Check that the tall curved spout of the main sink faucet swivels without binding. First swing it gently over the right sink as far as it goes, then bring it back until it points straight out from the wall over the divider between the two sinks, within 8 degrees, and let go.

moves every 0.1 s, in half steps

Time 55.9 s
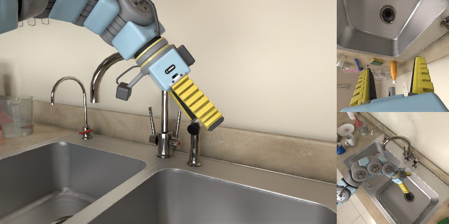C511 R518525355564577499487512598092e446485309

R500500500567580499500
R500500500567580499500
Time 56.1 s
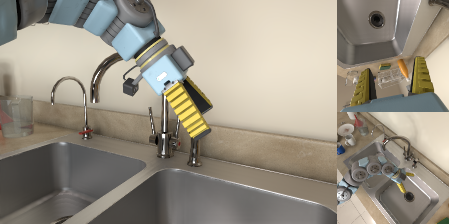C511 R518526355564577499526480595092e444489311

R500498500567580499500
R500498500566580500500
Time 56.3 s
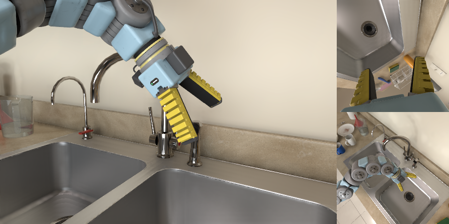C511 R518526355564577499546463581092e442492313

R502498501567582499500
R502500501565580498500e476526539
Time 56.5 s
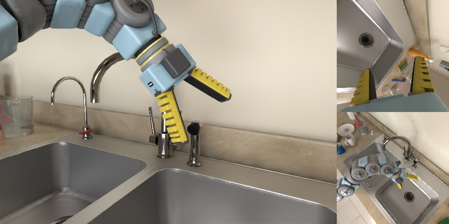C511 R518525355563577499567446550092e440495317

R500502500555568499500
R493500503545554499500
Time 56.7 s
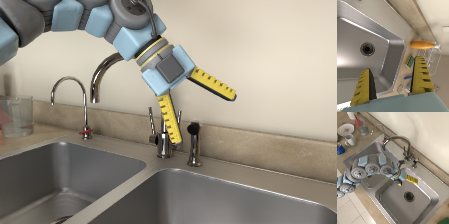C511 R518525356563577499577437511092e438497321

R467502515532534498500
R441506527523518498500
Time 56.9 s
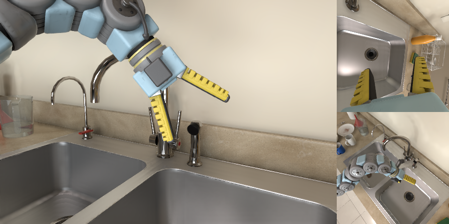C511 R513526358564577501577436496092e434499323

R422506539523512498500
R411508546524512499500
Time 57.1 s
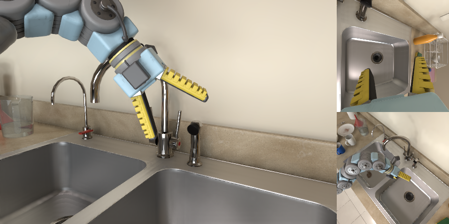C511 R504526362565576505576436486092e427501324

R403510546524512499500
R405506547525512497500
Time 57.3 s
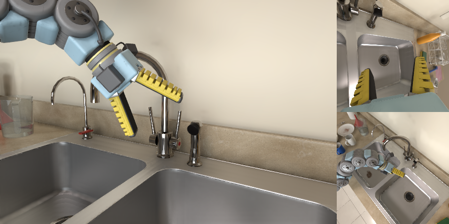C511 R493527367566575509574438476092e418504325

R404508544524512499500e410520513
R403506543526512500500e410518513
